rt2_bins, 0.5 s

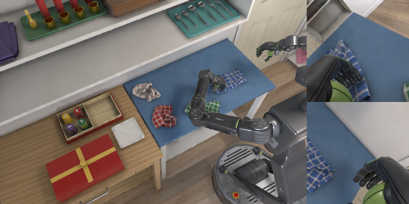R 478 -212 993, 1 0 -100, 96 27 1, 40, tips 15 19 124, 21 74 125, 4 74 126, -12 75 121, -28 77 110. L 481 84 828, -1 -4 -100, 14 99 -4, 38, tips 15 -20 124, 21 -73 125, 4 -74 125, -12 -74 121, -27 -76 110. Base. Camera -220 855 2206, 50 -21 -84, -44 -90 -4

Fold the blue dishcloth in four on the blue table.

0 128 128 128 128 128 128 150 128 128 128 128 128 128 128 128 128 128 128 128 128 128 128 128 128 119 128 128 128 152 128 128 128 128 128 128 128 128 128 128 128 128 128 128 128 128 128 128
